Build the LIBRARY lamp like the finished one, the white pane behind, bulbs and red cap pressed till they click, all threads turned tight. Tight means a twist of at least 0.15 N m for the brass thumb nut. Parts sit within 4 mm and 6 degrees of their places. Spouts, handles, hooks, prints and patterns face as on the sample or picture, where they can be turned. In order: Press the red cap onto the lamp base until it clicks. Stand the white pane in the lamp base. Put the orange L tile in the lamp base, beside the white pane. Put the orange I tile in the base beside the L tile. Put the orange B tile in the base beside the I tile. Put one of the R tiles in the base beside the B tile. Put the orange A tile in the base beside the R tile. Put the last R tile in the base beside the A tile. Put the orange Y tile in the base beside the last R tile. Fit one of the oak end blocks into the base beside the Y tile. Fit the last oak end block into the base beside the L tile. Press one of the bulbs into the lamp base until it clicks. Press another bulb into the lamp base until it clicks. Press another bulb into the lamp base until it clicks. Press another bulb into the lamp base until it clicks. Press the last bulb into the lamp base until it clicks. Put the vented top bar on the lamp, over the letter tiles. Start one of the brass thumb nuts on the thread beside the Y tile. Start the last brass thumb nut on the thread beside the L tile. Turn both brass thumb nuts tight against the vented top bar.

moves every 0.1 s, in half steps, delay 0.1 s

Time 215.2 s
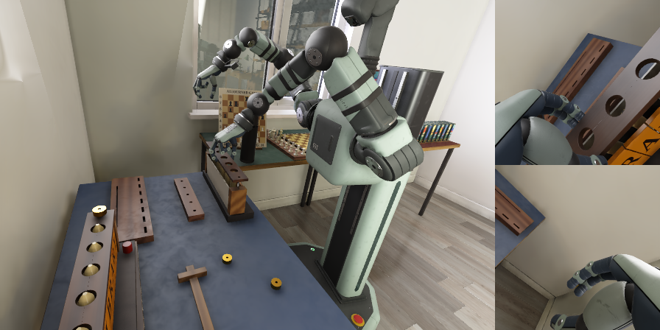C524 R462541506500600500403500476033t513516605i520562606m506562605r492533556e540503548 L489580441501600499593499537042t512490604i520435605m506436605r492464547e544493406

hold
hold
L502506498
L502512500498500500500
L502516500
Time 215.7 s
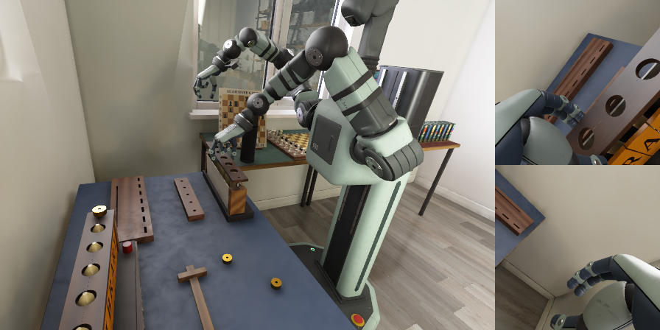C524 R462541506500600500403500476033t513516605i520562606m506562605r492533556e540503548 L489581440501600499593499537042t512490604i520435605m506436605r492464547e544494405

L502516498e482516500
L502516496e479520493
L502516498e480518495
L502514498e486514500
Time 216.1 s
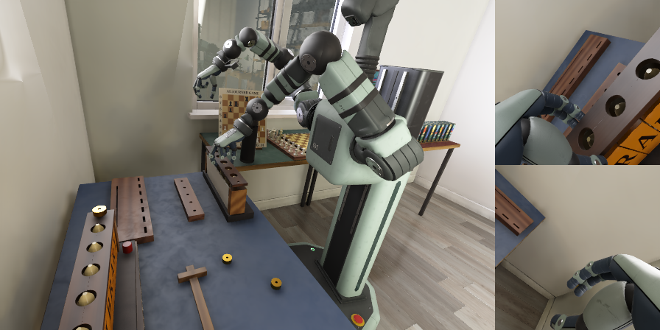C524 R462541506500600500403500476033t513516605i520562606m506562605r492533556e540503548 L489585441501600498593499537042t512490604i520435605m506436605r492464547e541497406

L502512498
L502508498
Li500507499m499508499
hold
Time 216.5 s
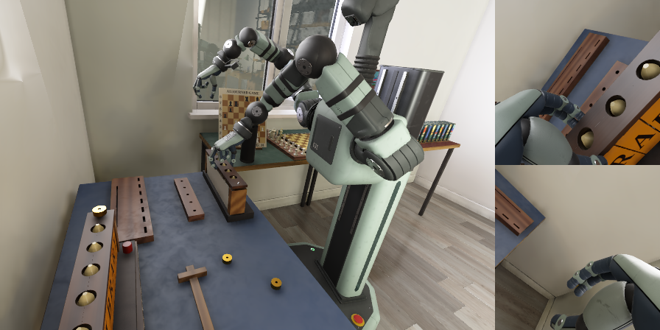C524 R462541506500600500403500476033t513516605i520562606m506562605r492533556e540503548 L489587441501600499593500537042t512490604i520436605m506436605r492464547e539498406

hold
L504498499
L504490499
L502484498
L502478498
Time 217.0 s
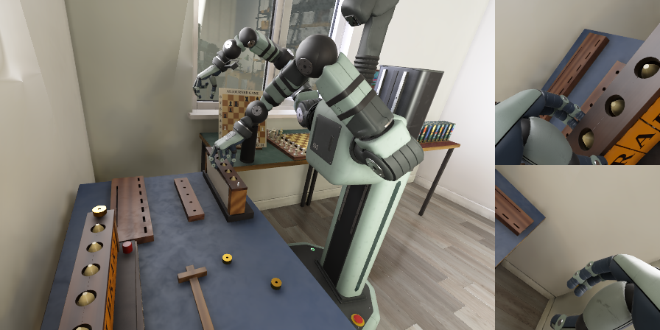C524 R462542506500600500403500476033t513516605i520562606m506562605r492533556e540503548 L489586441501600498593499537042t512490604i520436605m505436606r492464547e539498405

L502478498
L502480500
L502488500
hold
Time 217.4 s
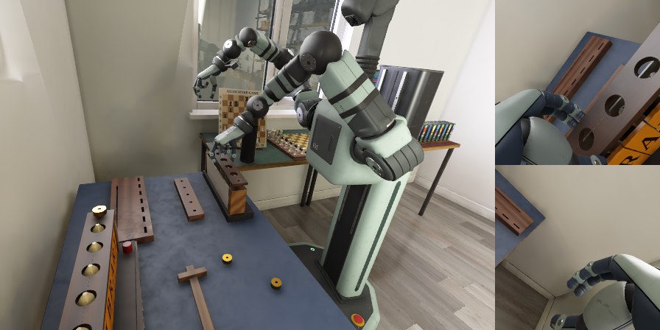C524 R462541506500600500403500476033t513516605i520562606m506562605r492533556e540503548 L489582441501600499593499537042t512490604i520436605m505436606r492464547e541496405

L502498498
hold
hold
L502498500496500499500
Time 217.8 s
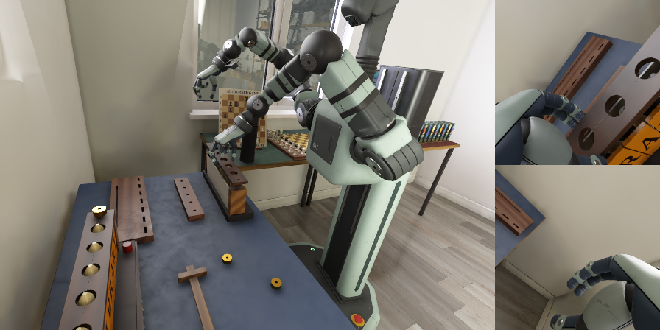C524 R462541506500600500403500476033t513516605i520562606m506562605r492533556e540503548 L489582441501600498593499537042t512490604i520436605m505436606r492464547e541496405

L502500500492500499500e492512513
L502508500e485520506
L502514498e484520500
L502516496e488514502
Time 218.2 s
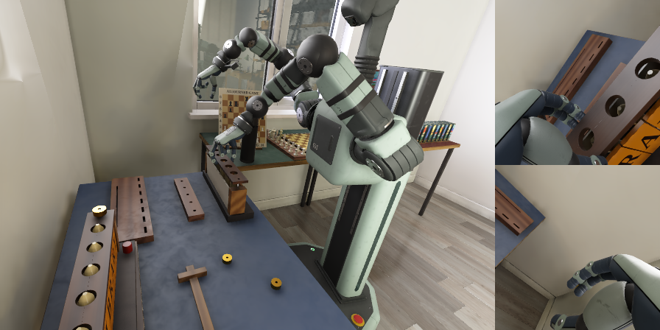C524 R462542506500600500403500476033t513516605i520562606m506562605r492533556e540503548 L489583441502600495593500537042t512490604i520436605m505436606r492464547e540498406

L502516498e489512505
L502516500
L502514498
L502508498
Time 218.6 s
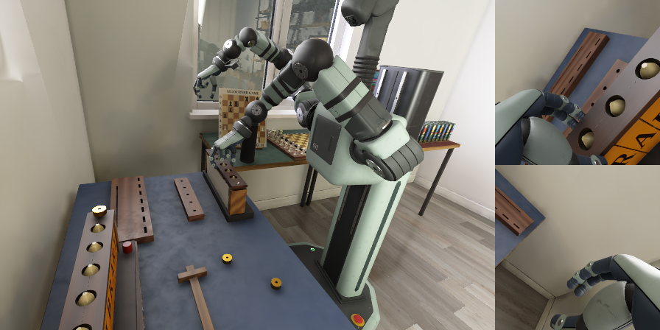C524 R462541506500600500403500476033t513516605i520562606m506562605r492533556e540503548 L489586441502600495593500537042t512490604i520436605m505436606r492464547e538500406

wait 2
Ri500501500 L502500498t501488499i499505500m500506499
Lt500496500i500502500m500502500
Lt500501500i500499500m500499500
hold
Li500499500m500499500
Lt500501500i500499500m500499500
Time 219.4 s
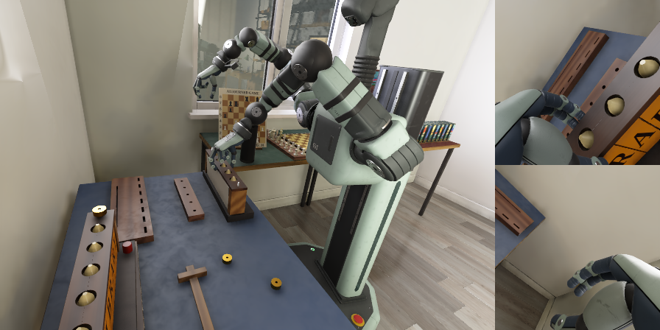C524 R462541506500600500403500476034t513516605i520563606m506562605r492533556e540503548 L489588441502600495593500537046t512492604i520434605m505434606r492464547e537501406

Lt500503500i500497500m500497500
Lt500507500i500493500m500492500r500501502
Lt500505500i500493500m500492499r500501504
Lt500502500r500502505
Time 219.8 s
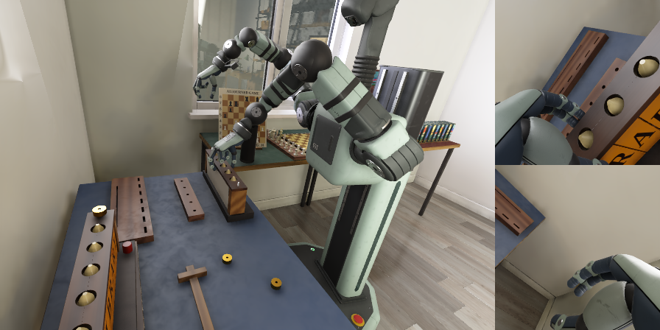C524 R462541506500600500403500476034t513516605i520563606m506562605r492533556e540503548 L489588441502600495593500537055t512497604i520429605m505429606r492465548e537501406

Lt500499500r500501505
Lt500498500r500500504
Lr500500503
hold
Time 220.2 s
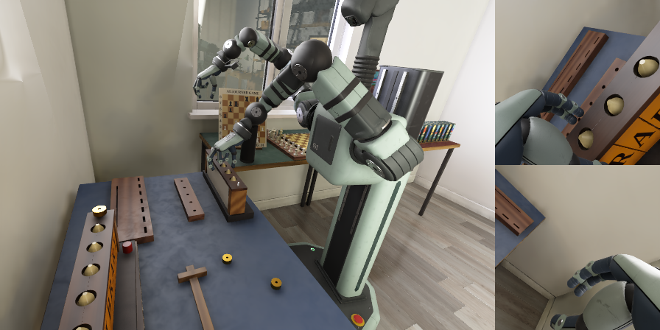C524 R462541506500600500403500476034t513516605i520563606m506562605r492533556e540503548 L489588441502600495593500537058t512496604i520426605m505425605r492466554e537501406

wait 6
L502496498
L502484498
R502500496 L501472494
R509504481500498500500 L493464475
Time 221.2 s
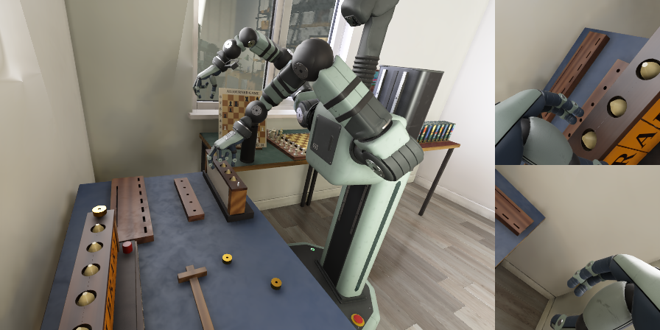C524 R462542506500600500403500476034t513516605i520563606m506562605r492533556e540503548 L489586441502600495593500537058t512496604i520426605m505425605r492466555e538500406

R513512461500494500500e486506498 L484462450
R518522436500488500500e476510495 L477462425500502500500
R523530416500484500500e473506488 L471462412
R526532405500482500500e466504482 L472462406502504502500
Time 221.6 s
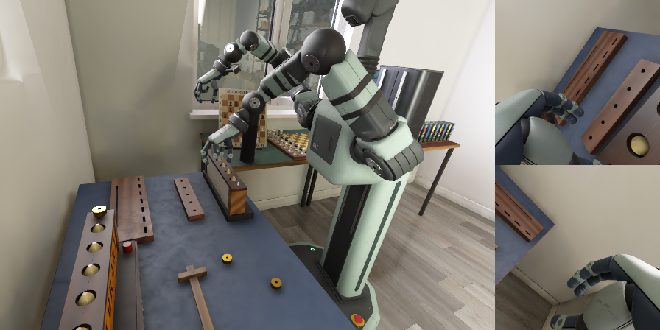C524 R465545496500600500405500470034t513516605i520563606m506562605r492533556e538504547 L485578429502600495593500536058t512496604i520426605m505425605r492466555e540496397

R529534401500480500500e465500475 L474464404502504502500
R529536401500478500500e466494469 L478466402502504500500
R529536401500476500500 L480464405
R529536401498474500500 L486464403500504500500
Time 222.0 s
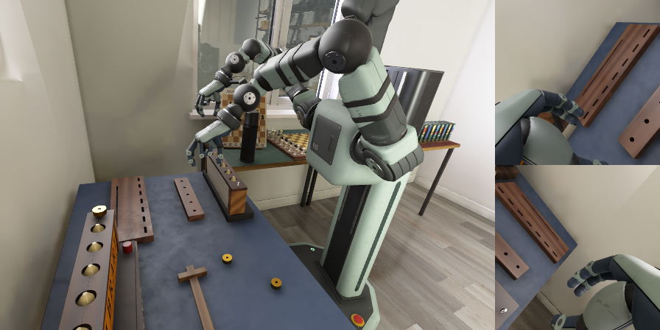C524 R470553475500600501410501456034t513516605i520563606m506562605r492533556e531503542 L479570408501600497594500533058t512496604i520426605m505425605r492466555e544493378

R529536401498472500500 L492464402500504502500
R529536401500472500500 L501466401502504502500
R529536401500472502500 L509464400502504500500e544508425
R529536401498472502500 L519464402502504500500e549512430
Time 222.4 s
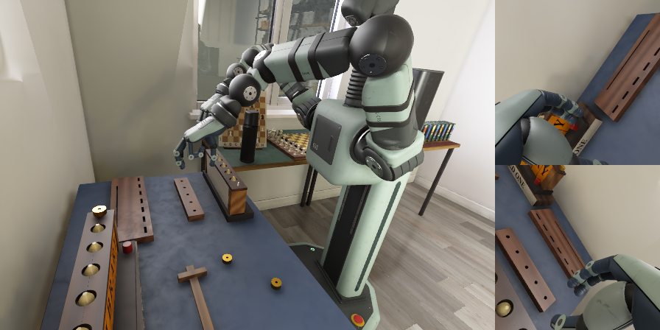C524 R476562453500600501421501438034t513516605i520563606m506562605r492533556e523500531 L477563388500600497595500530058t512496604i520426605m505425605r492466555e553492363

R529536403498472500500 L524464404502504500500e555510436
R527534403500472500500 L532464409500504500500e558512441
R527534403500470500500 L540464412500504500500e561514445
R527538403498470500500 L547466413500504500500
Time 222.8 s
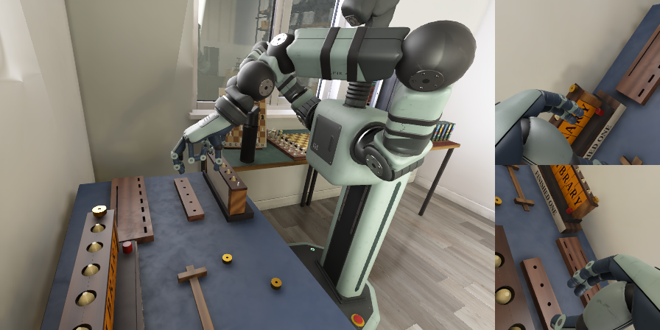C524 R482570431500600501436501423034t513516605i520563606m506562605r492533556e515500516 L482555367500600498596500527058t512496604i520426605m505425605r492466555e565495348

R527538403498470500500 L553466418502504500500
R526536405500472502500 L557468421
R526538405500472502500 L560468423500502500500
R526540405498474500500 L560468429500504500500
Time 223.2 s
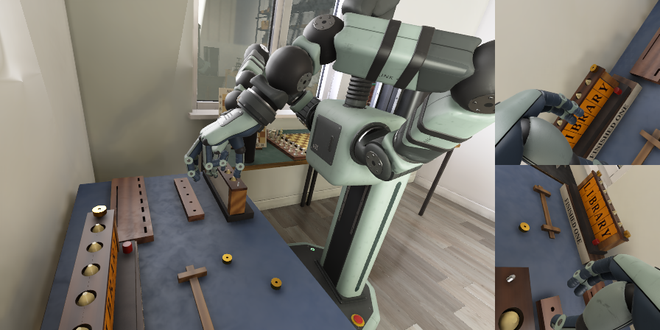C524 R486577412500600501452501412034t513516605i520563606m506562605r492533556e509503498 L492549351500600500597500525058t512496604i520426605m505425605r492466555e580499338

R526540407498474500500 L554470438
R526540407500474502500 L542478455
R524542408500476502500 L528486471
R524544408498478500500 L514492486
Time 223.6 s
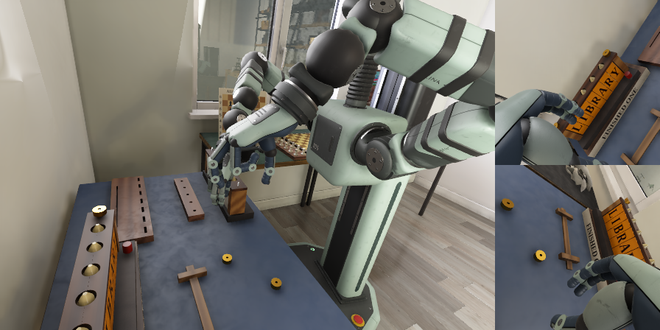C524 R492586391499600501471501404034t513516605i520563606m506562605r492533556e507510479 L503543337500600500597500524058t512496604i520426605m505425605r492466555e592503333

R524546410498480500500e505562416 L504496497500500500500
R523550416498482502500e511566417
R522552426498484502500e518562426 L501498504
R514546453500490502500e515550449
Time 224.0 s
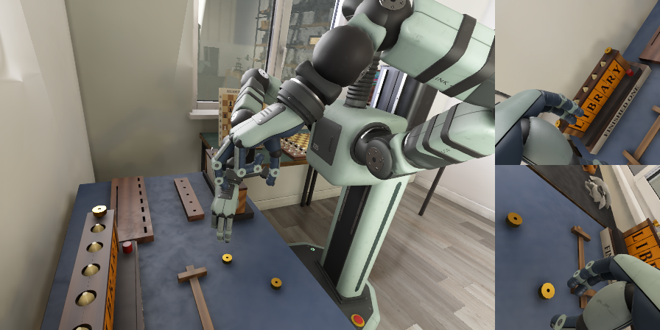C524 R497598369499600500488500401034t513516605i520563606m506562605r492533556e508521460 L504542335500600500597500524058t512496604i520426605m505425605r492466555e593504332

R508536481500494500500e506536472
R502520498
hold
hold
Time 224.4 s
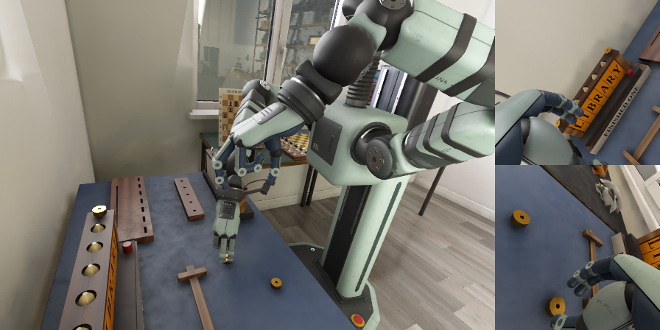C524 R499605365499600501492501400034t513516605i520563606m506562605r492533556e510529453 L504542335500600500597500524058t512496604i520426605m505425605r492466555e593504332

hold
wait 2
L501496504
R499498504 L501496506
hold
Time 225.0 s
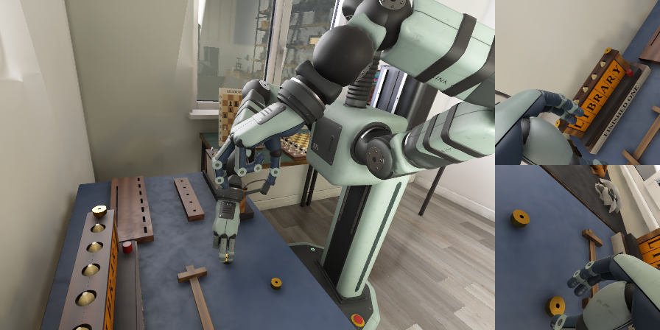C524 R499605365499600500492500400034t513516605i520563606m506562605r492533556e510529454 L504542335500600500597500524058t512496604i520426605m505425605r492466555e593504332

R501498504 L501498504
hold
hold
R502512502
R502524502
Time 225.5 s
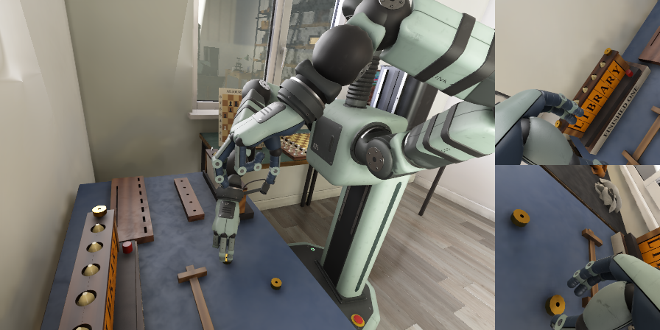C524 R499605365499600500492500400034t513516605i520563606m506562605r492533556e510529454 L504542336500600500597500524058t512496604i520426605m505425605r492466555e593503332

R502526502
R502518502
R502510502
hold
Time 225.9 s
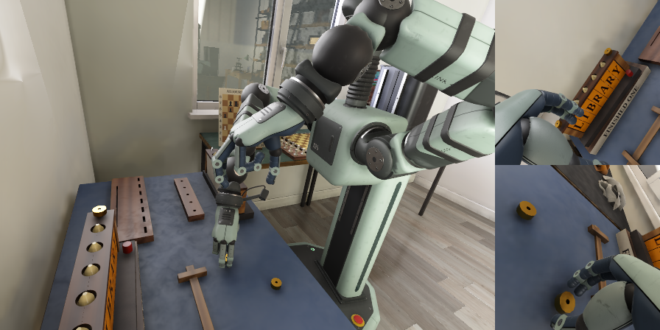C524 R499610365499600501492500400034t513516605i520563606m506562605r492533556e510532453 L504542336500600500597500524058t512496604i520426605m505425605r492466555e593503332

hold
hold
Rt500504500i500496500m500496500
Rt500506500i500494500m500495500
Ri500494500m500495500
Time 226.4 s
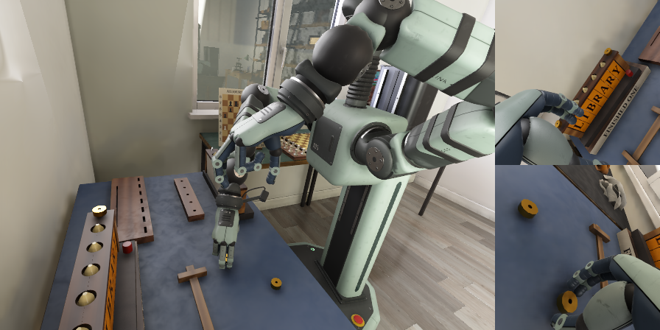C524 R499610365499600500492500400030t513518605i520561606m506560605r492533556e510532453 L504542336500600500597500524058t512496604i520426605m505425605r492466555e593503332

Rt500505500i500494500m500495500
Rt500505500i500494500m500495500
Ri500494500m500495500
Rt500499500i500499500m500494500
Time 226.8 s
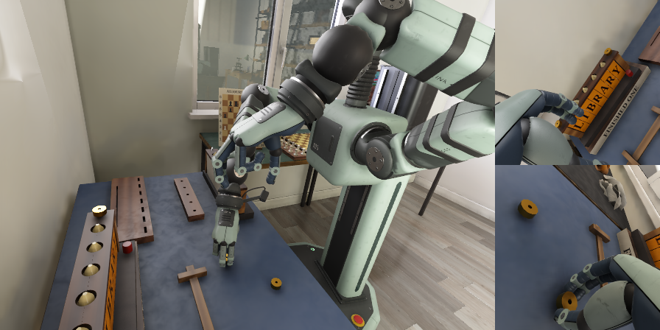C524 R499610365499600500492500400019t513523605i520554606m506555606r492533556e510532453 L504542336500600500597500524058t512496604i520426605m505425605r492466555e593503332

Rt500505499i499497499m500498499r500500499
Rt501512497i499495498m500497498r500500498
Rt501516495i499494498m499497497r500500497
R502494502t501512496i499495498m499497498
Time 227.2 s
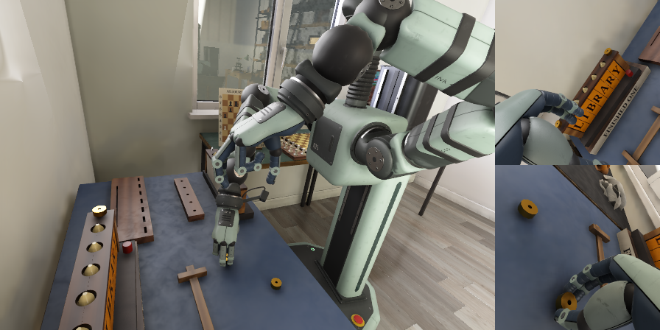C524 R499610365499600500492500400017t512524605i520553606m506553605r492534554e510532453 L504542336500600500597500524058t512496604i520426605m505425605r492466555e593503332

R502486502t501511497i499494498m500496498r500500498
R500480502i499493498r500500498
R500480502m500495498r500500498
R502484502r500500498
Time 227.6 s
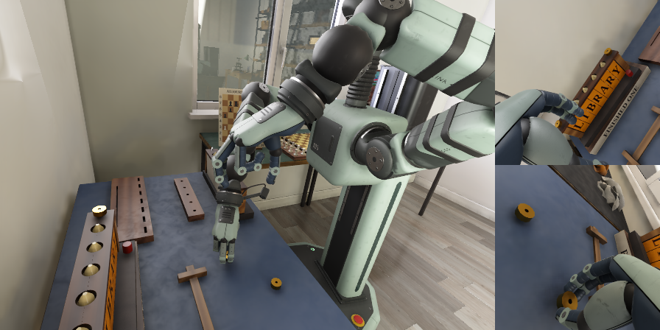C524 R499608365499600500492500400016t512525604i520554605m505554605r492534552e510531453 L504542336500600500597500524058t512496604i520426605m505425605r492466555e593503332

Rt502511497r500500498
Rr500500498
Rt502512497i498493498r500501498
hold
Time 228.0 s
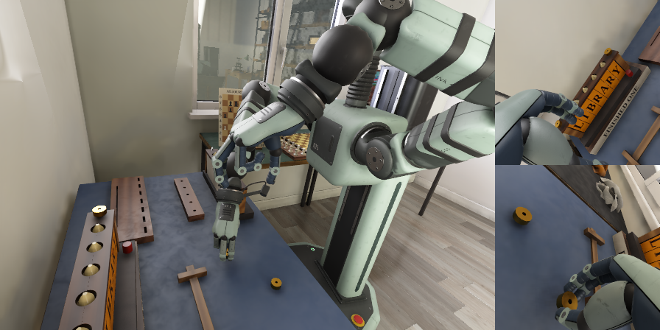C524 R499606365499600500492500400016t513525604i521553605m505553605r492534549e510529454 L504542336500600500597500524058t512496604i520426605m505425605r492466555e593503332

R501488504498496500500r500501499
R499470506498492500500t501513496m500495498r500501499
R495448520500482500500i499492497
R493428539500468500500
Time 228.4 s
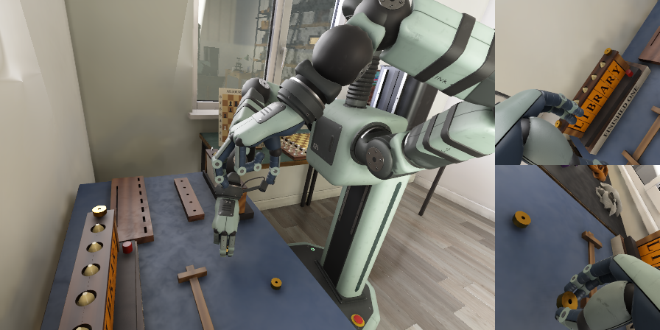C524 R499603366500600500496500400016t512525604i520554606m505553605r492535548e510528455 L504542336500600500597500524058t512496604i520426605m505425605r492466555e593503332

R488422563500458500500t502514496i499491498m500494498r499501499
R483430583500452498500
R480444594500448498500
R479456600500444498500
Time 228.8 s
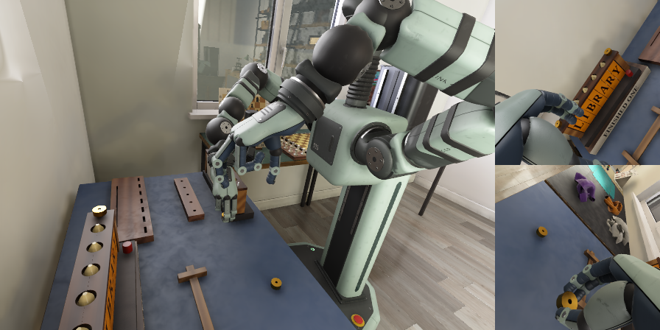C524 R495587380500600500528500404016t512525604i520553606m505553605r491536547e507518466 L504542336500600500597500524058t512496604i520426605m505425605r492466555e593503332

R479464604502440498500
R478470608502436498500
R476476608502436500500
R476480610502434500500
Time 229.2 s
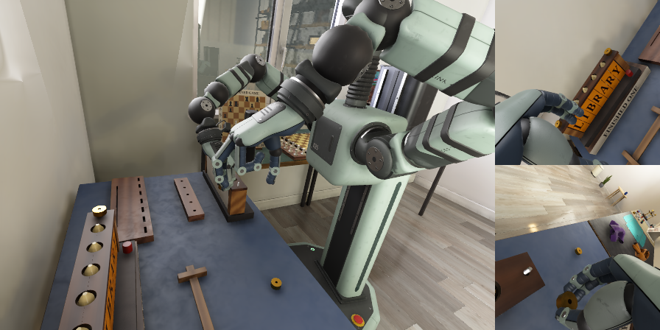C524 R491581399500600501562500422016t512525604i520553606m505553605r491536547e506512478 L504542336500600500597500524058t512496604i520426605m505425605r492466555e593504332

R476484610502434498500
R476486610502434498500
R476486610502434500500
R476488610502436500500
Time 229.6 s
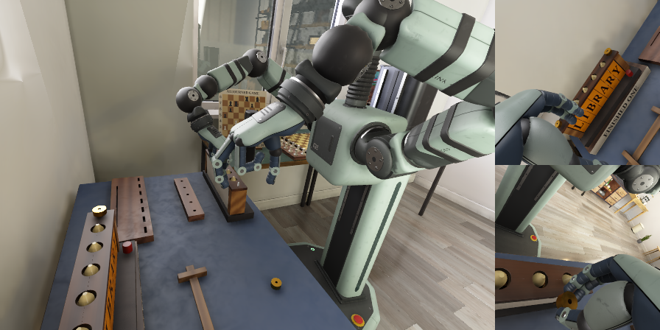C524 R485577425500600502594501466016t512525604i520553606m505553605r491536547e507507482 L504542336500600500597500524058t512496604i520426605m505425605r492466555e593504332

R478488612502438500500
R478490612502442500500
R478490610502446500500e526474483
R476492610502448500500e527476479
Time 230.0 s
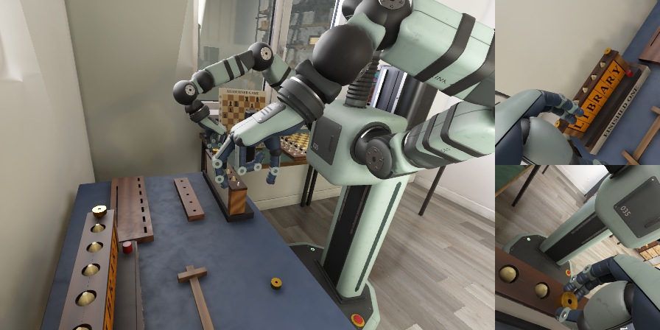C524 R481574446499600502600501505016t512525604i520553606m505553605r491536547e511502483 L504542336500600500597500524058t512496604i520426605m505425605r492466555e593504332

R479494604502454502500e517486480
R482502596500462502500e506498485
R487512573500474500500e496510485
R493522535e488520486
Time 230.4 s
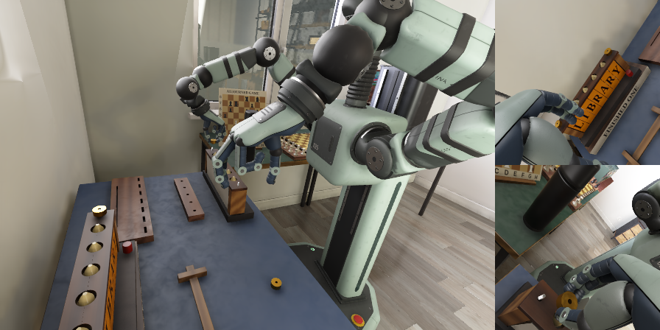C524 R475574468497600502592502538016t512525604i520553606m505553605r491536547e515498479 L504542336500600500597500524058t512496604i520426605m505425605r492466555e593504332

R499522510502496500500e489518489
R502512502e493512493
hold
hold
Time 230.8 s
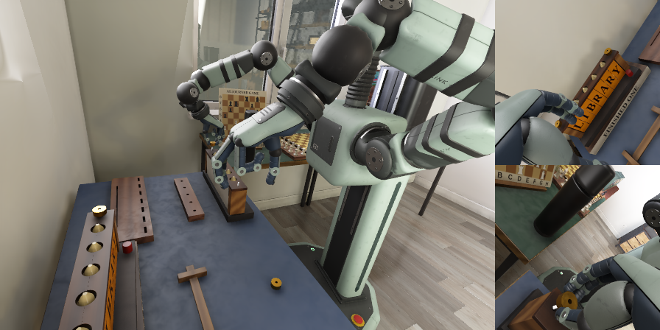C524 R474578472497600503590501543016t512525604i520553606m505553605r491536547e514501477 L504542335500600500597500524058t512496604i520426605m505425605r492466555e593504332

hold
hold
hold
R502500500
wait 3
R502502502504500502500
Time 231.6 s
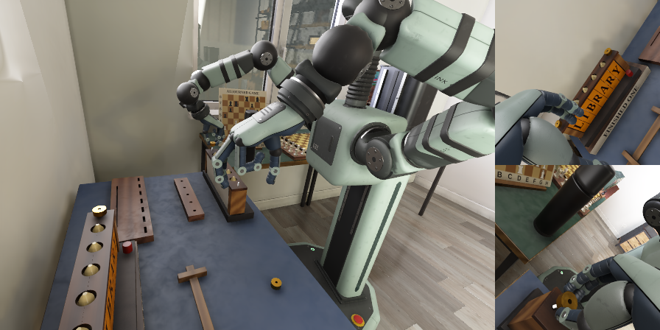C524 R474578472497600503590501543016t512525604i520553606m505553605r491536547e514501477 L504542336500600500597500524058t512496604i520426605m505425605r492466555e593504332

R502504500508500503500
R502508500
R502512502504500501500
R501512504
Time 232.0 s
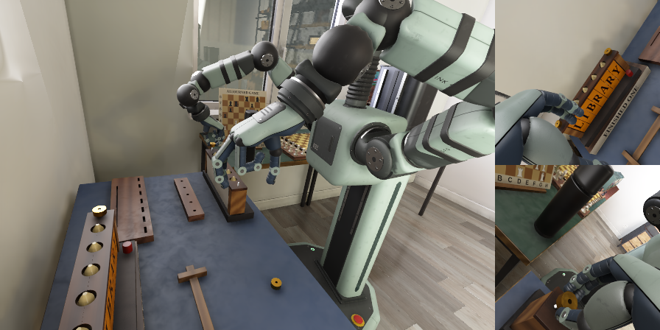C524 R474579472496600506590501543016t512525604i520553606m505553605r491536547e514502474 L504542335500600500597500524058t512496604i520426605m505425605r492466555e593504332

R502510502
R502506502
R502502502
hold
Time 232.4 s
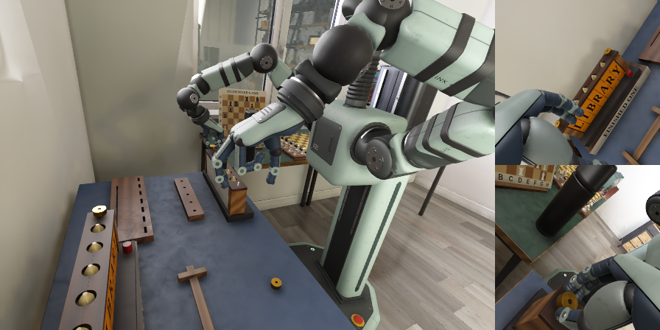C524 R474581472496600507590500543016t512525604i520553606m505553605r491536547e514503473 L504542336500600500597500524058t512496604i520426605m505425605r492466555e593504332

hold
Rt503514496i498491497m500495499 L490512503t500496500i500504500m500503500
L477528503t500493500i500507500m500507500
L465550504t500490500m500510500e467516492
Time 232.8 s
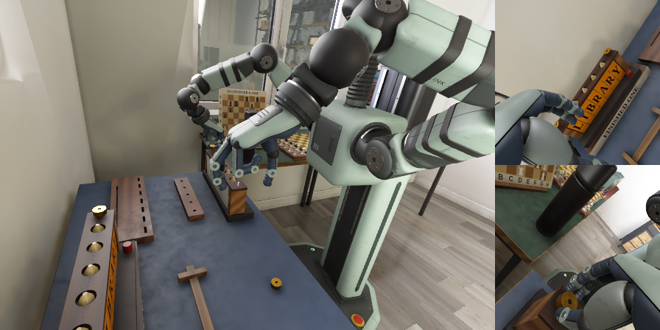C524 R474581472496600507590500543016t513525604i520553606m506553605r491536547e514503473 L503544336500600500597500524054t512494604i520428605m505427605r492466555e592504332

L461570507t500495500i500505500m500505500e458530482
L472586513500502500500t500496500i500505500m500505500e467540478
L493592519t500497500m500504500e485542476
L523588527500504500500t500497500i500501500m500502500
